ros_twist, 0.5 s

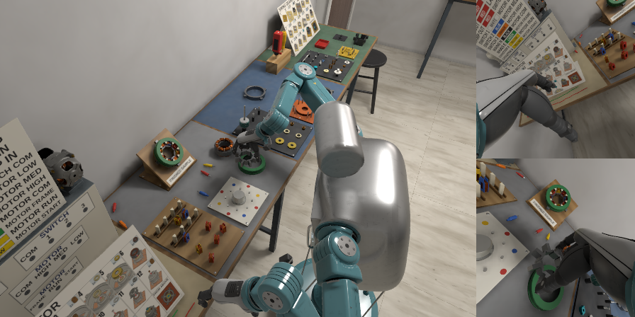R 464 -180 106, 0 0 -100, 99 -15 0, 60, tips 16 -4 125, 16 97 126, 6 45 63. L 345 451 251, 0 0 -100, -100 0 0, 96, tips 15 12 123, 21 -106 124, 4 -106 125. Base. Camera 245 750 1062, 18 -68 -71, -97 -26 0

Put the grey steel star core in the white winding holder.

right_twist: {linear: {x: -0.011, y: 0.224, z: -0.035}, angular: {x: 0.01, y: -0.01, z: -0.16}}
right_gripper: {position: 0.045}
right_thumb: {thumb_x: 0.000, thumb_y: 0.000, thumb_z: 0.000}
right_index: {index_x: 0.000, index_y: 0.000, index_z: 0.000}
right_middle: {middle_x: 0.000, middle_y: 0.000, middle_z: 0.000}
left_twist: {linear: {x: 0.000, y: 0.000, z: 0.000}, angular: {x: 0.00, y: 0.00, z: 0.00}}
left_gripper: {position: 0.096}
left_thumb: {thumb_x: 0.000, thumb_y: 0.000, thumb_z: 0.000}
left_index: {index_x: 0.000, index_y: 0.000, index_z: 0.000}
left_middle: {middle_x: 0.000, middle_y: 0.000, middle_z: 0.000}
cmd_vel: {linear: {x: 0.000, y: 0.000}, angular: {z: 0.000}}
